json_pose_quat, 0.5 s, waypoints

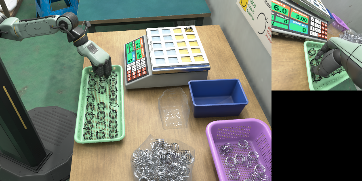R 158 -409 23, -1 -1 -100, -13 -99 1, 15, tips 19 32 149, 20 79 151, 8 52 89, -13 48 79. Base. Camera -580 -956 822, 62 33 -71, 43 -90 -4
{"arm": {"position": [0.158, -0.409, 0.023], "rotation": [0.003, 0.998, -0.064, -0.004], "gripper": 0.015, "thumb": [0.019, 0.032, 0.149], "index": [0.020, 0.079, 0.151], "middle": [0.008, 0.052, 0.089], "ring": [-0.013, 0.048, 0.079]}, "base": [0.000, 0.000, 0.000]}

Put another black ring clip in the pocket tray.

{"arm": {"position": [0.159, -0.410, 0.038], "rotation": [0.002, 0.998, -0.064, -0.004], "gripper": 0.000, "thumb": [0.020, 0.039, 0.148], "index": [0.022, 0.071, 0.149], "middle": [0.008, 0.052, 0.083], "ring": [-0.013, 0.048, 0.073]}}
